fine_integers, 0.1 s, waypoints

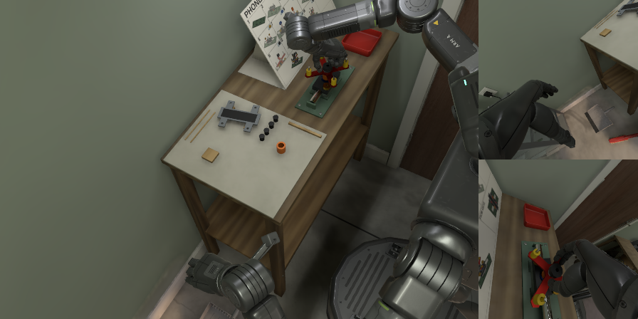R 532 -320 922, -2 -4 -100, -55 -83 4, 39, tips 15 20 124, 24 74 125, 6 74 125, -10 40 66, -21 39 59. L 396 429 987, 0 0 -100, -100 0 0, 96, tips 15 12 123, 21 -106 124, 4 -106 125, -13 -107 122, -28 -104 102. Base. Camera 114 592 1926, 38 -40 -84, -82 -57 -10
53206,-31990,92214,29665,-8965,-146,3884,1526,2018,12407,2404,7401,12508,586,7403,12541,-1005,3997,6557,-2148,3912,5935,39587,42922,98680,22193,-22195,2,9600,1503,1196,12309,2111,-10565,12424,401,-10618,12530,-1256,-10691,12154,-2816,-10436,10223,0,0,0

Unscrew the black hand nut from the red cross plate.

53193,-31982,92216,29729,-8702,-151,2106,1526,3018,12407,2404,6301,12508,586,6303,12541,-1011,3998,6595,-2060,3947,5962,39517,42853,98739,22203,-22205,1,9600,1503,1196,12309,2111,-10565,12424,401,-10618,12530,-1256,-10691,12154,-2816,-10436,10223,19,58,0
